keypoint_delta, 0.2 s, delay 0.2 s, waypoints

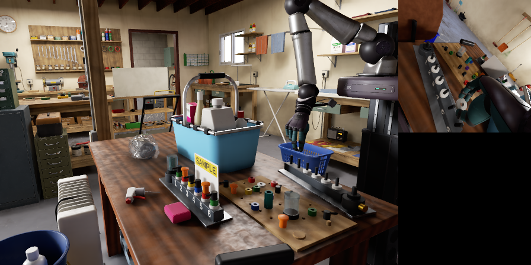R 391 305 1021, 0 100 0, -63 1 -78, 22, tips 15 24 125, 25 60 126, 6 61 125, -10 42 56, -22 41 51. Base. Camera 435, -1 22 97, 100 3 0

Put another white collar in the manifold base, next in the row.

R501510501489501487506500510t502515497i498492497m500495498r500499501l501499501 B500500500
